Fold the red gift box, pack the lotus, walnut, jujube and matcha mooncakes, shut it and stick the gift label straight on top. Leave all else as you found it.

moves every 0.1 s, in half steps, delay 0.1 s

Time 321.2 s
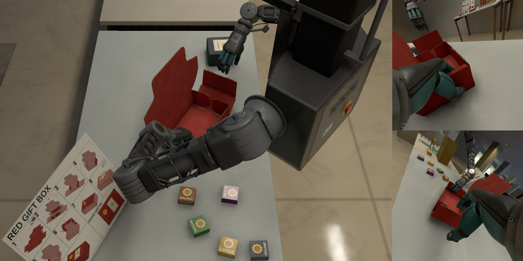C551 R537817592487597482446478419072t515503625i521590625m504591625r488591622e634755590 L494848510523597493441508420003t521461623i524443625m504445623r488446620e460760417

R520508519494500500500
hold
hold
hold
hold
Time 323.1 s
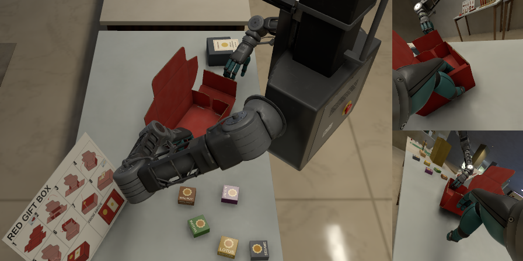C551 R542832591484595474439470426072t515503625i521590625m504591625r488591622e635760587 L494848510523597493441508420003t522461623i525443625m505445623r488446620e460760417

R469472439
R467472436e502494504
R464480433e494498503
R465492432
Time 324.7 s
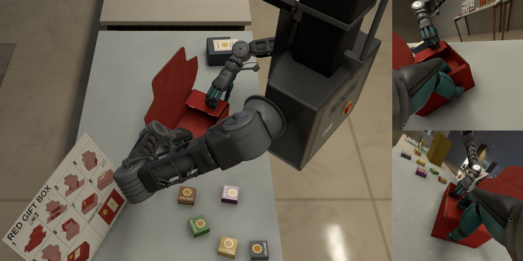C551 R525836559484595474439469427073t515503625i521590625m504591625r488591622e628769583 L494848509523597493440508420002t521461623i518443624m504445622r488447621e460760417

R483526486499464510500 Lt500475488m501508496
R482528481504472504500
R490522485513490495500
R498514490e489494506
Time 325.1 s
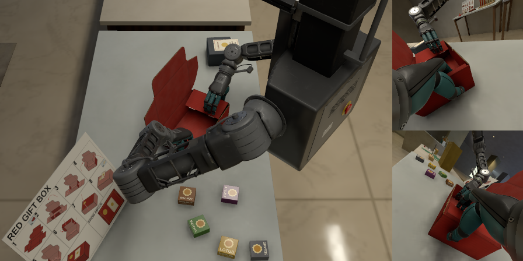C551 R522840556484595472454468417073t515503625i521590625m504591625r488591622e621773581 L494848509523597493440508420002t521461623i519443624m505445622r488447621e460760418

hold
R503502500501500499500
R501502499m500499500 Lt499476489i501520490
Ri500500501
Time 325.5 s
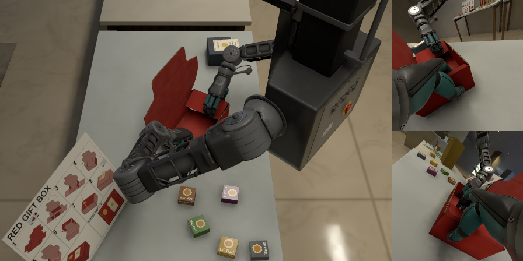C551 R521842555487596476454473416074t515502625i521591625m504591625r488591622e619772582 L494848509523597493440508420002t521461623i519443624m505445622r488447621e460760417

Rt500504500i500498501r500495500
R503502500500500497500i500499500 Li498518492
R503506503501500496500t500499500i500501500
R503508503501500493500t500505500i500497500m500497500
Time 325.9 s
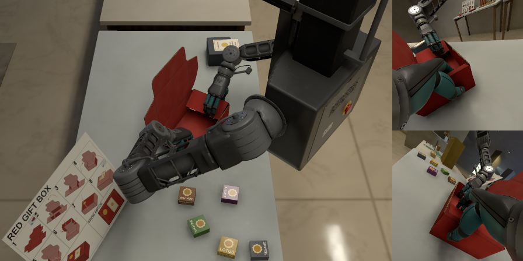C551 R522842556488596476454473416072t515504625i521591625m504591625r488587622e619772582 L494848510523597493441508420002t522461623i521443625m505445622r488447621e460760418

R504508504503500491500t500506500m500498500
R503508506503500491500t500506500i500496500m500497500r500498500 Lt498476489i499519491
R503510506503500491500t500506500i500496500m500496500r500497500
R504510504503500491500i500495500m500495500r500496500 L503506497t498476489i501520490
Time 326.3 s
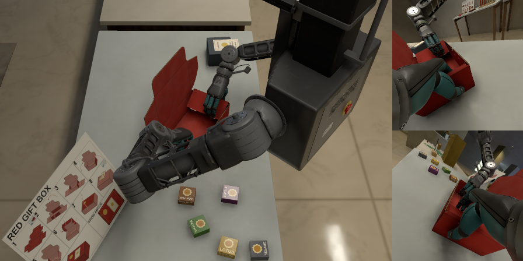C551 R522844557494597477452477415065t515508625i521588626m504589625r488586622e617772583 L494848509523597493440508420002t520461623i517444624m505445622r488447621e460760418

R503510506501500493500t500505500i500495500m500495500r500499500 Li503522489m500508496
R503510506501500493500t500505500i500496500m500495500r500499500 Li501520490
R504510504501498493500t500505500i500496500m500495500r500498500 Li498517492r500503499
R504508504503498494500t500504500i500495500m500495500 Li497516493
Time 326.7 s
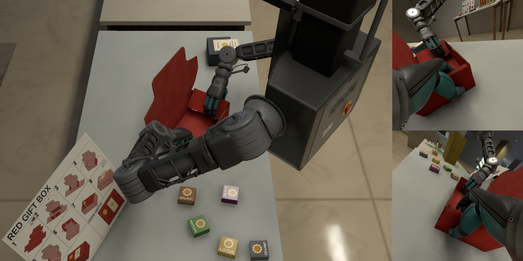C551 R523846558499598478451480415056t515513625i521584626m504585625r488584622e615772583 L494848510523597493441508420002t522462623i524444625m505445622r488447621e460760418

R504506504503500494500t500505500r500499500
R504504504t500505499i500495499m500495499r500499500 Lt496476489i499518491r501501499
Rt500505499i500495499m500495499
Ri500495499m500494499 Li497516492m500507496r500502499
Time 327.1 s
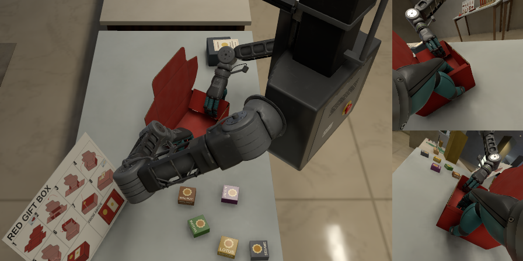C551 R523847559502598479451483414049t515518624i521580625m504582625r488582622e614772583 L494848510523597493441508420002t522461623i523443625m504445622r487447621e460760418

Rt500504500i500496500m500495500r500499500 Li495514494r500502499
Rt500504500i500496500m500495500
Rt501507499i500496500r500499500 Li498518492r501503499
Rt501508499i500495500m500495500r500499500
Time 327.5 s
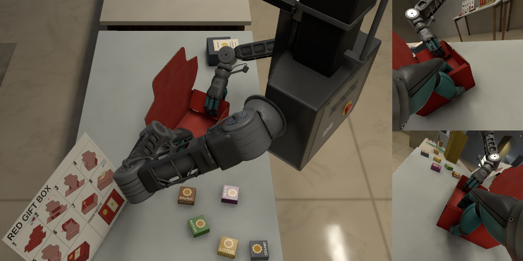C551 R523847559502598479451483414042t515520624i521576625m504578625r488581622e614772583 L494848509523597493441508420003t522461623i522443625m504445622r488447621e460760417

Rt501510498i500495499m500495499r500498500
Rt501511498i500494499m500495499
Rt501512498i500494500m500495499r500498500
Rt501513498i500495500r500498500
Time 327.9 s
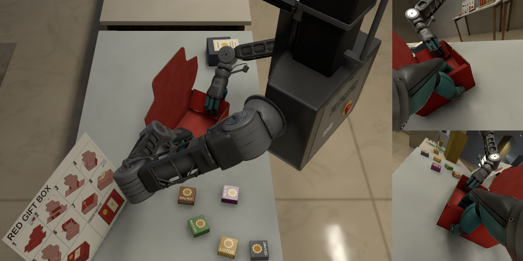C551 R524847559502598480451483414035t515523624i521572624m504574625r488579622e614772583 L494848509523597493441508420002t522461623i523443625m504445622r488447621e460760417

Rt501514497i500495499m500496499r500498500
Rt501516497i500494499m500495500r500498500
Rt501516496i500493499m500495499r500497500
R498504496500500497500t501518496i499493499m500495499
